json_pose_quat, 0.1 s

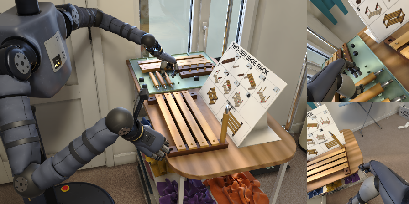R 481 -203 164, -19 73 -65, 89 -15 -43, 96, tips 15 -12 123, 21 106 124, 4 106 125, -13 107 122, -28 104 102. L 490 453 44, 0 0 -100, -93 -36 0, 25, tips 15 -27 124, 24 -67 125, 6 -67 125, -10 -40 66, -21 -39 60. Base. Camera 587 -968 806, -10 83 -55, 99 12 -1
{"right": {"position": [0.481, -0.203, 0.164], "rotation": [0.391, -0.745, -0.521, -0.144], "gripper": 0.096, "thumb": [0.015, -0.012, 0.123], "index": [0.021, 0.106, 0.124], "middle": [0.004, 0.106, 0.125], "ring": [-0.013, 0.107, 0.122], "little": [-0.028, 0.104, 0.102]}, "left": {"position": [0.490, 0.453, 0.044], "rotation": [0.002, 0.824, -0.566, 0.001], "gripper": 0.025, "thumb": [0.015, -0.027, 0.124], "index": [0.024, -0.067, 0.125], "middle": [0.006, -0.067, 0.125], "ring": [-0.010, -0.040, 0.066], "little": [-0.021, -0.039, 0.060]}, "base": [0.000, 0.000, 0.000]}

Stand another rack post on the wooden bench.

{"right": {"position": [0.481, -0.202, 0.164]}, "left": {"position": [0.490, 0.453, 0.028], "rotation": [0.002, 0.824, -0.566, 0.002], "gripper": 0.022, "thumb": [0.015, -0.028, 0.124], "little": [-0.021, -0.039, 0.059]}}
